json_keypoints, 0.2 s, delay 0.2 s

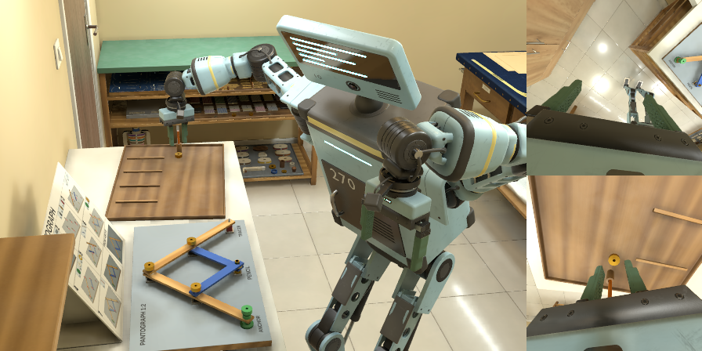R 197 -775 73, 0 0 -100, 99 -15 0, 37. L 452 418 389, 0 0 -100, 0 -100 0, 110. Base. Camera 1245 1063 1067, -54 -70 -47, -79 61 1
{"right": {"points": [196.4, -774.9, 192.7, 168.9, -770.5, 72.6, 225.0, -778.9, 72.8]}, "left": {"points": [451.9, 417.9, 508.9, 452.2, 352.8, 388.9, 452.1, 482.8, 388.8]}, "base": [0.0, 0.0, 0.000]}

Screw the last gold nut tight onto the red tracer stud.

{"right": {"points": [195.2, -780.0, 173.9, 167.5, -776.6, 53.8, 223.9, -783.0, 54.1]}, "left": {"points": [452.1, 418.1, 508.8, 452.4, 353.1, 388.8, 452.2, 483.1, 388.8]}}
